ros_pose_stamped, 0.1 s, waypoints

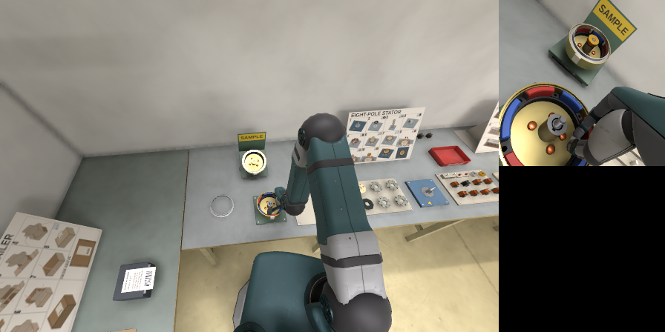R 445 158 862, -2 1 -100, 95 32 -1, 0, tips 16 37 124, 16 56 125, 6 44 66. Base. Head 14 55. Camera 10 191 1758, 56 14 -82, 24 -97 0
pose: {position: {x: 0.4449, y: 0.1583, z: 0.8620}, orientation: {x: -0.583, y: -0.813, z: 0.000, w: 0.011}}
gripper: {position: 0.0000}
thumb: {thumb_x: 0.0156, thumb_y: 0.0371, thumb_z: 0.1237}
index: {index_x: 0.0162, index_y: 0.0561, index_z: 0.1249}
middle: {middle_x: 0.0064, middle_y: 0.0440, middle_z: 0.0659}
base: {forward: 0.0000, left: 0.0000, turn_left: 0.000}
head: {pan: 0.244, tilt: 0.959}

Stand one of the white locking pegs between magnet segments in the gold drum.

pose: {position: {x: 0.4450, y: 0.1561, z: 0.8897}, orientation: {x: -0.582, y: -0.813, z: 0.001, w: 0.011}}
thumb: {thumb_x: 0.0163, thumb_y: 0.0404, thumb_z: 0.1226}
index: {index_x: 0.0171, index_y: 0.0531, index_z: 0.1237}
middle: {middle_x: 0.0063, middle_y: 0.0440, middle_z: 0.0655}
head: {pan: 0.230, tilt: 0.957}
